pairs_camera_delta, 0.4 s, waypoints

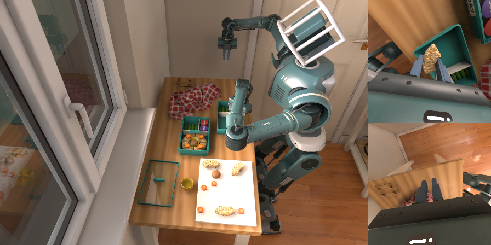R 251 -387 1747, 3 71 70, 99 5 -10, 13. L 268 -14 1465, 2 73 69, -64 -52 57, 32. Base. Camera 1099, -3 -72 -70

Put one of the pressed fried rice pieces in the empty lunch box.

R: position x=+0 y=+0 z=-1 | L: position x=+1 y=+6 z=+9 rotation rx=+0.0 ry=+0.4 rz=+0.3 grip=-2
